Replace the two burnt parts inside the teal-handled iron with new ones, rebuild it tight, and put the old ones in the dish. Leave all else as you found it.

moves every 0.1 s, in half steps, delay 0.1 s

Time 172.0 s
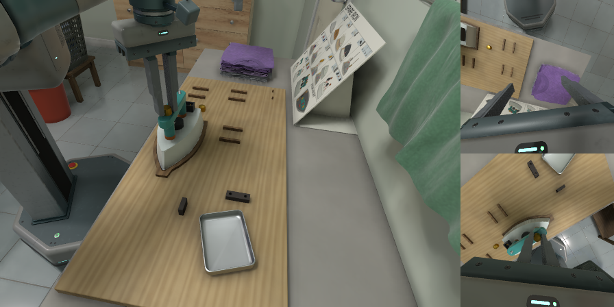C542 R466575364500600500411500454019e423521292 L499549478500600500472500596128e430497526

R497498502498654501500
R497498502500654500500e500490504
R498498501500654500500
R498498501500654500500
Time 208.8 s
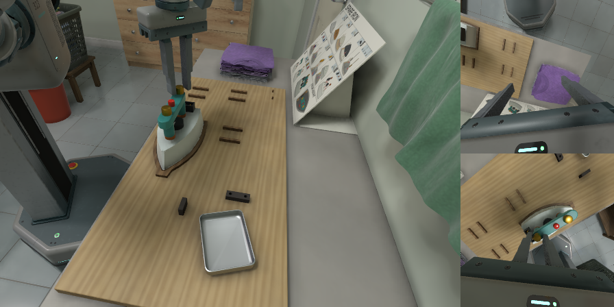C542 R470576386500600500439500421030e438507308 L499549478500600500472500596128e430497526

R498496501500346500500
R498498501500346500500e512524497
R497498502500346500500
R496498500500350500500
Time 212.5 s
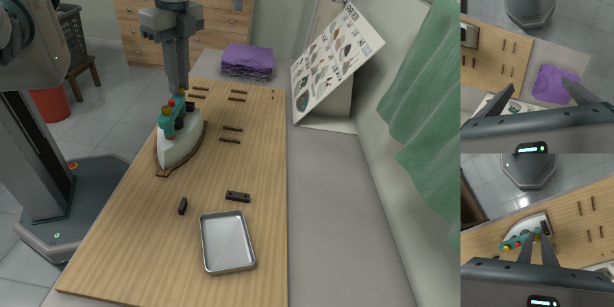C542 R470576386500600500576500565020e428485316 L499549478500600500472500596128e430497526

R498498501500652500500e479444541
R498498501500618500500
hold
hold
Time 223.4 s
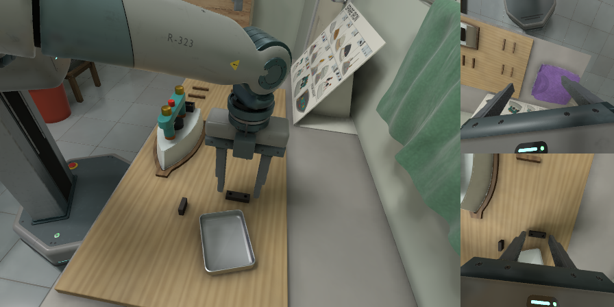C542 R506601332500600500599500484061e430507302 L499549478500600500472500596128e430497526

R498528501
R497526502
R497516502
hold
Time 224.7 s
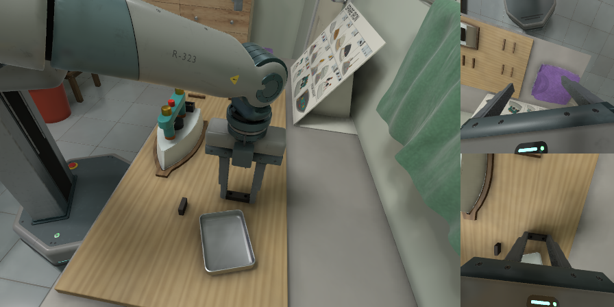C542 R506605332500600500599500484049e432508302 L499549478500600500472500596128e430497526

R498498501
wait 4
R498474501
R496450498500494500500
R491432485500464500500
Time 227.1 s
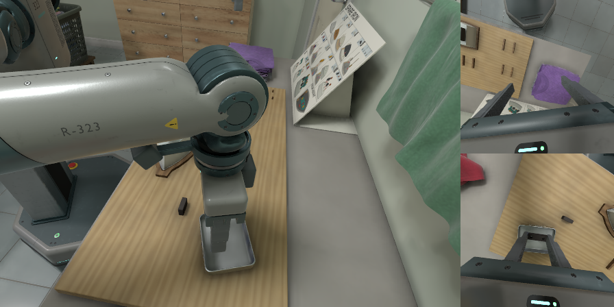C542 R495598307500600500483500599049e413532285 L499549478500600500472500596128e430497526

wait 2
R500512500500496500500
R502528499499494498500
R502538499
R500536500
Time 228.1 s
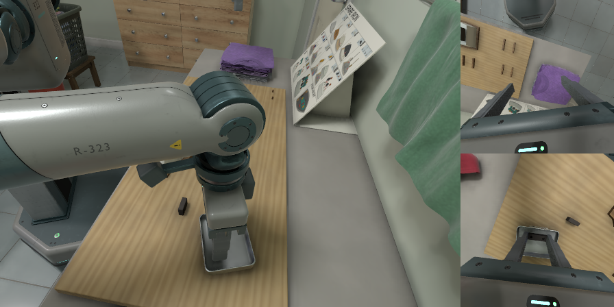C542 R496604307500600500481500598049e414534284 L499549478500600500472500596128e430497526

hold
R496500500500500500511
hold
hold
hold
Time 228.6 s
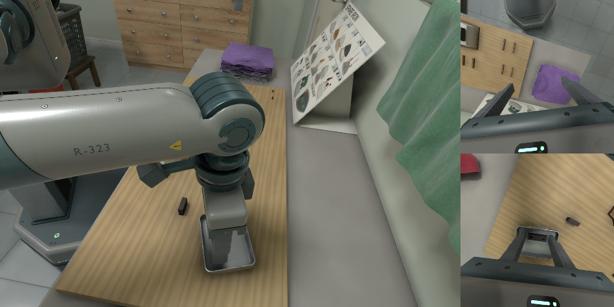C542 R496605307500600500481500598060e414535284 L499549478500600500472500596128e430497526

R497484502
R497464502
R489444509500504500500e498488501
R473430524500514500500
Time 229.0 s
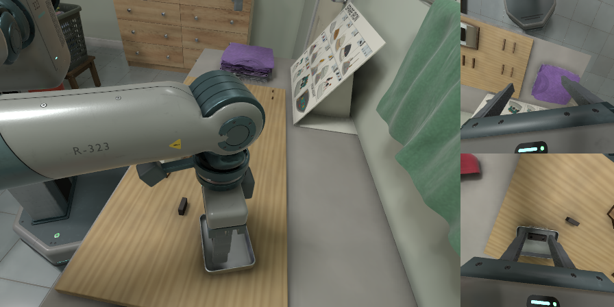C542 R496602307500600500481500598060e413533285 L499549478500600500472500596128e430497526

R450440545500524500482
R432462565500536500500
R421488575500542500500
R422510575501542502500
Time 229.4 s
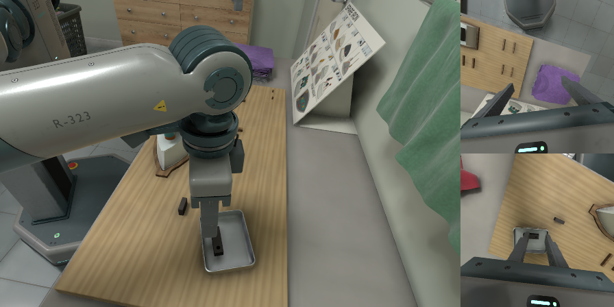C542 R489594314501600500494500600042e411544283 L499549478500600500472500596128e430497526

R433522563501536502500e496600500
R450526545501526502500
R467520527
R481512514501508502500
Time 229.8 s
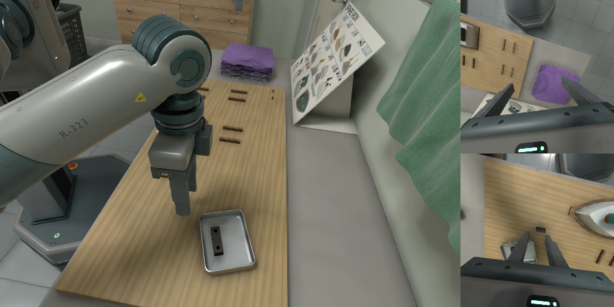C542 R479598324501600500514500599042e410558283 L499549478500600500472500596128e430496526

hold
R495500503
R497498502
hold
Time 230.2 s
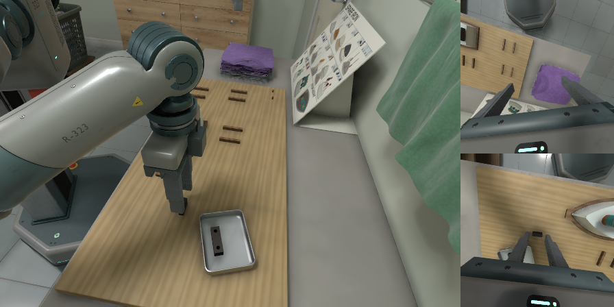C542 R479598324500600500515500599042e410559283 L499549478500600500472500596128e430497526

R497500502
R497512502e496490498
R497526502e493492497
R497532499
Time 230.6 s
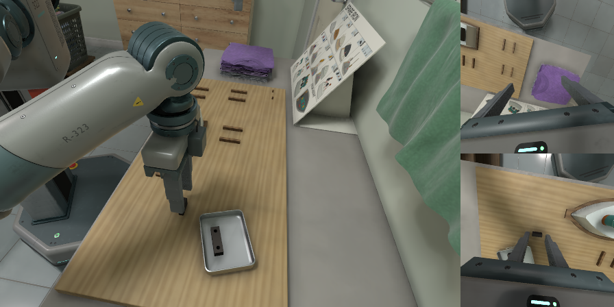C542 R479599325500600500515500599042e409559283 L499549478500600500472500596128e430497526

R497528499
R498518501
hold
hold
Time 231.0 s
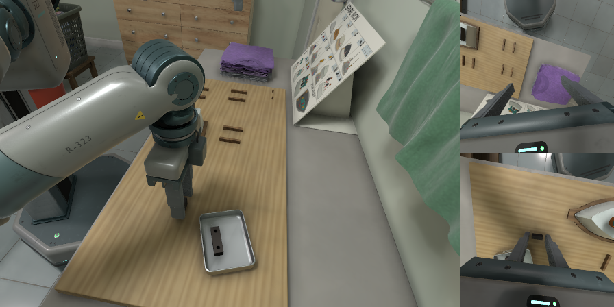C542 R479604324500600500515500599042e409560283 L499549478500600500472500596128e430497526

R496498500500500500460
R496498500500500500460
R497498499500500500471
hold
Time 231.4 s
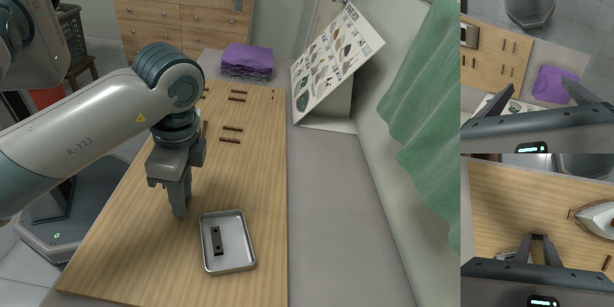C542 R479604324500600500515500599028e408561283 L499549478500600500472500596128e430497526

R498498501
hold
hold
R498474501
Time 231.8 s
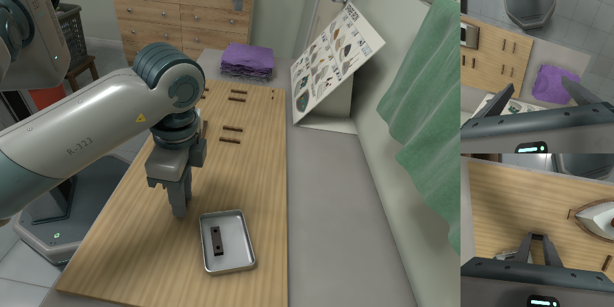C542 R479604324500600500515500599028e409560283 L499549478500600500472500596128e430497526

R502450499499498498500
R523430484499490498500
R548430468500480500500
R577448450500468500500
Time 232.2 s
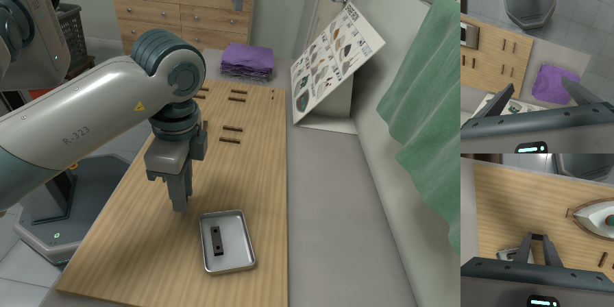C542 R480598323500600500513500599028e410551282 L499549478500600500472500596128e430497526

R596472438500462500500e535336526
R601494435499460498500
R596510438498462497500
R575518451498470497500
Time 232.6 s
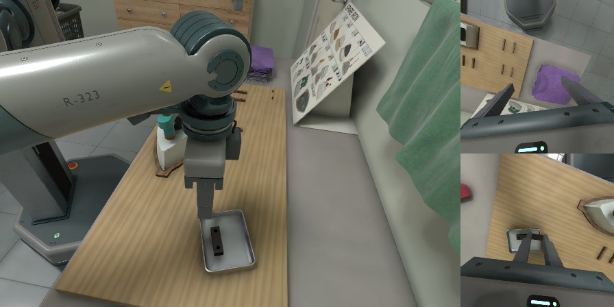C542 R495593314498600501493499600028e416527287 L499549478500600500472500596128e430497526

R554520466500478496500
R529514482
hold
R501502497499498498500
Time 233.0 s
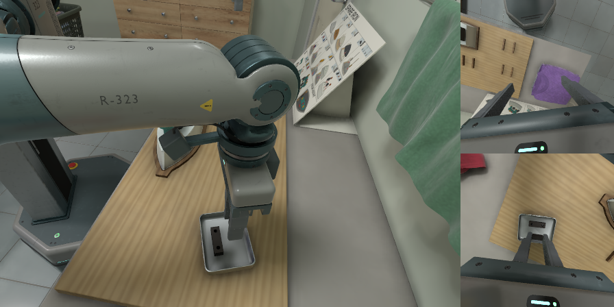C542 R504596309500600500482500598028e420524290 L499549478500600500472500596128e430497526

hold
hold
hold
R498514501
R498528501500502500500
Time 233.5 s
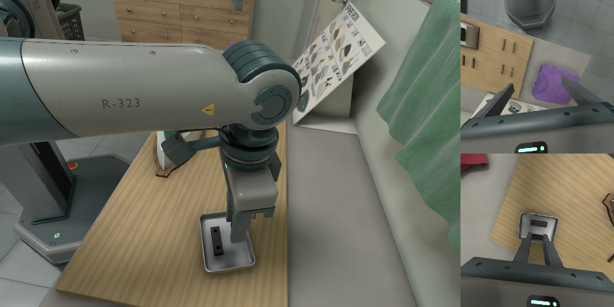C542 R504597308500600500481500598028e420524290 L499549478500600500472500596128e430497526

R498538501
R497536499
hold
R496510500
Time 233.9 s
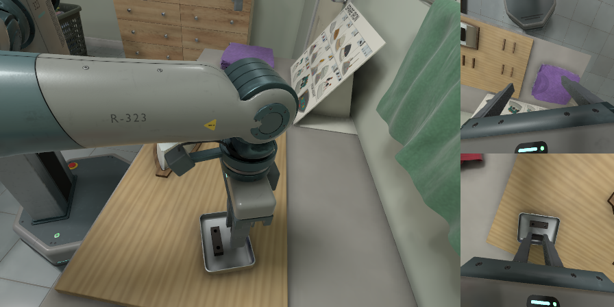C542 R504603308500600500482500598028e421525290 L499549478500600500472500596128e430497526

R497502502
hold
hold
hold
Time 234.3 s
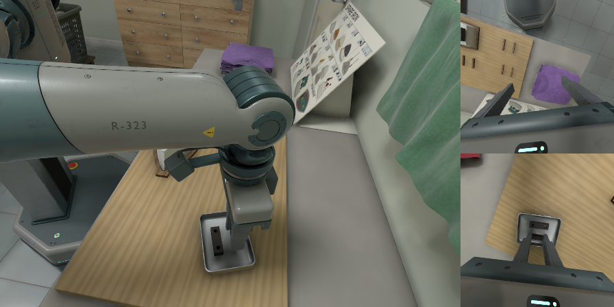C542 R504603308500600500482500598028e421526289 L499549478500600500472500596128e430497526

R497500502500500500511
hold
hold
hold
R497482499
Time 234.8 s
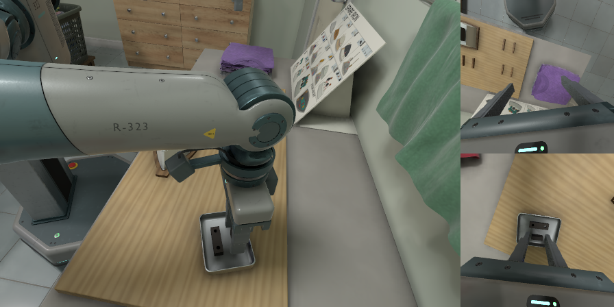C542 R504604308500600500482500598039e421526289 L499549478500600500472500596128e430497526

R497458499
R498424501
R497392502
R497374502
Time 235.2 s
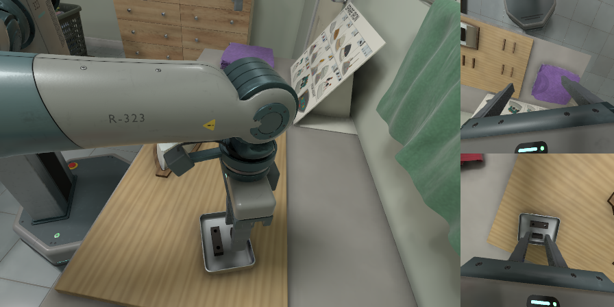C542 R504595308500600500482500598039e420523290 L499549478500600500472500596128e430497526

R497370502
R497386502500500500540
R497410502500500500540
R497440502500500500540
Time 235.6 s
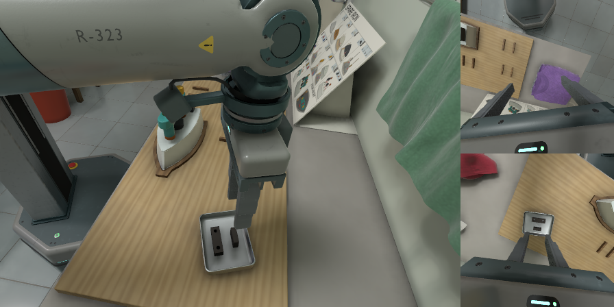C542 R504577308501600500482500598080e420515292 L499549478500600500472500596128e430497526

R497466499498500501540
R496484500498500501534
hold
R497498502500500500500
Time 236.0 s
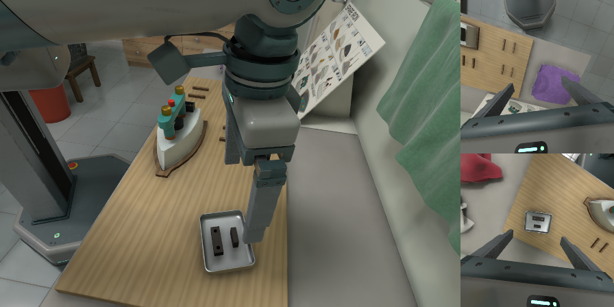C542 R504573308500600500482500598128e420513293 L499549478500600500472500596128e430497526

hold
hold
hold
hold
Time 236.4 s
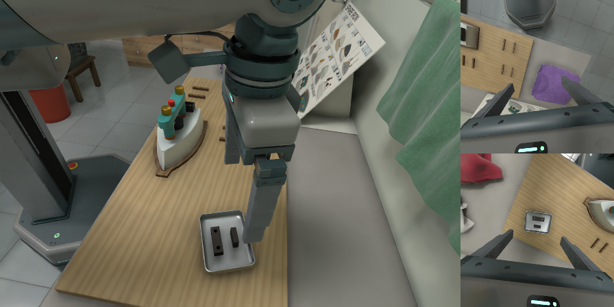C542 R504573308500600500482500598128e420513293 L499549478500600500472500596128e430497526

hold
hold
hold
hold
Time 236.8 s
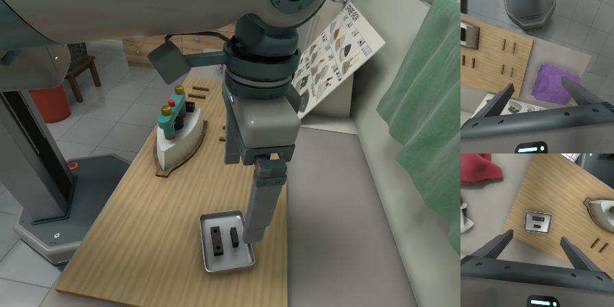C542 R504573308500600500482500598128e420513293 L499549478500600500472500596128e430497526

done
